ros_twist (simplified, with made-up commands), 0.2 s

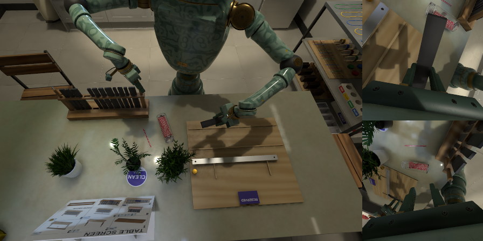R 428 -121 300, -1 36 -93, -52 -80 -30, 36. L 386 284 153, 3 -49 -87, -73 -61 32, 33. Base. Camera 899 243 1013, -46 -14 -88, -34 94 2

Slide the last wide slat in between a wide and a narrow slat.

right_twist: {linear: {x: 0.082, y: 0.184, z: 0.073}, angular: {x: 0.83, y: -0.57, z: 1.22}}
right_gripper: {position: 0.036}
left_twist: {linear: {x: 0.079, y: -0.267, z: 0.060}, angular: {x: -0.34, y: -0.51, z: -0.76}}
left_gripper: {position: 0.023}
cmd_vel: {linear: {x: 0.000, y: 0.000}, angular: {z: 0.00}}
